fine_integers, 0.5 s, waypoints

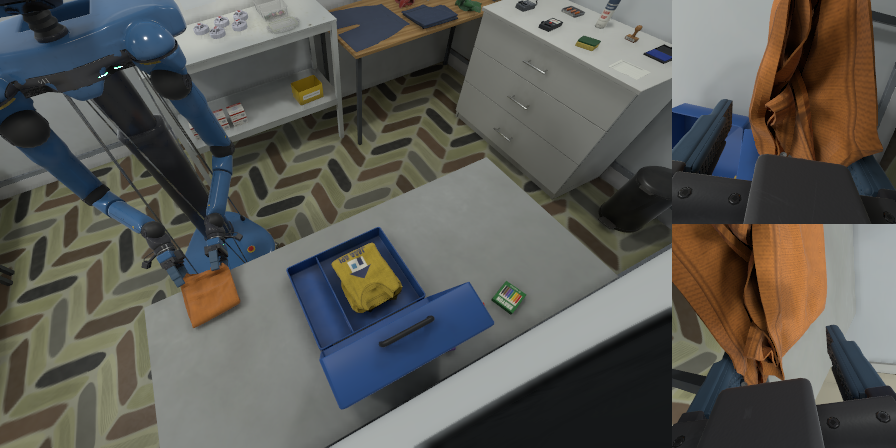R 470 -55 814, 88 14 -46, 47 -1 89, 77. L 479 73 796, 98 -16 -12, -12 1 -99, 93. Base. Camera 1144 329 1823, -53 18 -83, 43 90 -8
47006,-5475,81361,15256,16470,10775,7654,47938,7284,79561,-12169,14163,-12750,9320,0,0,0

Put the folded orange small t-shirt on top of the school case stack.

47001,-5476,81364,15262,16467,10780,7653,46603,7281,80546,-13996,15819,-11596,8217,5,4,-1
